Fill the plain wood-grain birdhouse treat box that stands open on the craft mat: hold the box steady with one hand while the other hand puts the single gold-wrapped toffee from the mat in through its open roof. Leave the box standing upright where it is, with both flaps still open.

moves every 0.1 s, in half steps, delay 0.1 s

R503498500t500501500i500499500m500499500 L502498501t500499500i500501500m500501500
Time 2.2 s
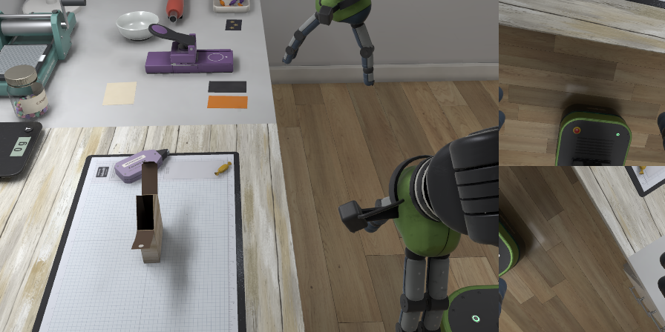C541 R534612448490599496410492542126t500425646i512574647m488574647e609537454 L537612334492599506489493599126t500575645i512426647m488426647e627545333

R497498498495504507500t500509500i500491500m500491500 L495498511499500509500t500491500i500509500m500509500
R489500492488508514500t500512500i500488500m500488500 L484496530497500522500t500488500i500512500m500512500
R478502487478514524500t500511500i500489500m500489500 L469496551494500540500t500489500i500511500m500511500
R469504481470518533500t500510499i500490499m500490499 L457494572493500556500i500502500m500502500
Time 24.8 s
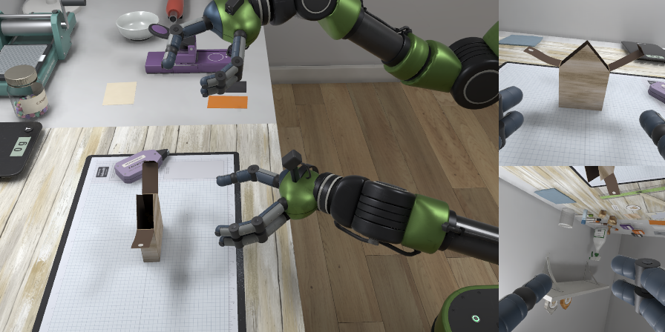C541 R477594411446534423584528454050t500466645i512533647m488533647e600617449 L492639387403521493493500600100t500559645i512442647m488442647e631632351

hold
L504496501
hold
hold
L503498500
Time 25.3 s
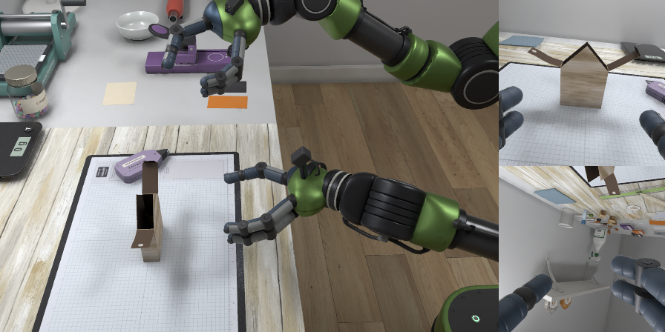C541 R477594411446534423584528454050t500466645i512533647m488533647e600617449 L493638387402521493493500600100t500559645i512442647m488442647e632632350

hold
R501498498
L504498498
hold
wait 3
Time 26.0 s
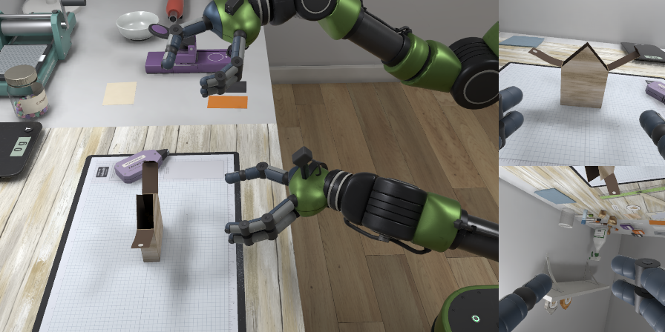C541 R477594411446534423584528454050t500466645i512533647m488533647e600617449 L493638387402521493493500600100t500559645i512442647m488442647e633632350

hold
hold
hold
hold
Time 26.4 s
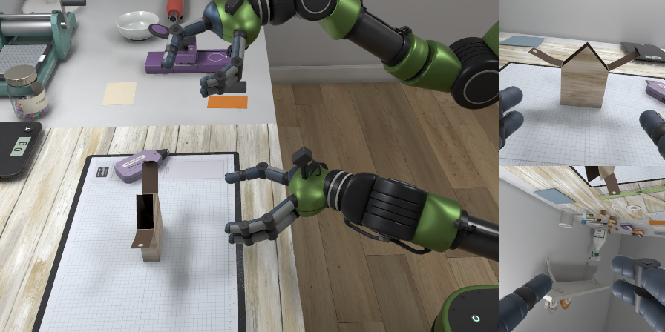C541 R477594411446534423584528454050t500466645i512533647m488533647e600617449 L493638387402521493493500600100t500559645i512442647m488442647e633632350

hold
hold
hold
hold
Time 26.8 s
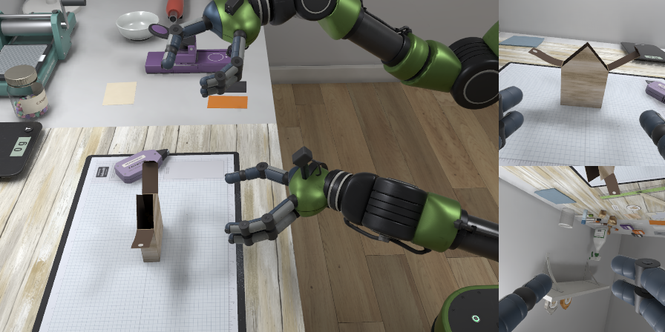C541 R477594411446534423584528454050t500466645i512533647m488533647e600617449 L493638387402521493493500600100t500559645i512442647m488442647e633632350

done
